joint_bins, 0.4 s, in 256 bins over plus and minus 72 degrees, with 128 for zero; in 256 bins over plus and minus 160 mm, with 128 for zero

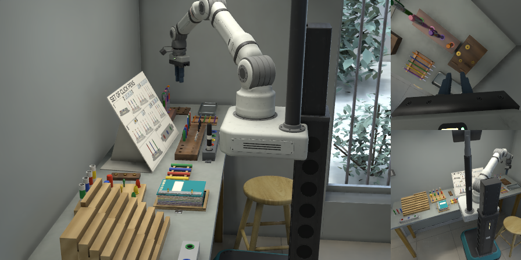R joints 54 55 65 0 61 -100, 465 -557 954, 0 0 -100, 72 -69 -1, 21. Torso joints 554. Base. Camera -53 1874 1531, 17 -93 -32, -98 -18 0

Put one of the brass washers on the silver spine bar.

128 144 120 128 119 121 48 128 128 128 128
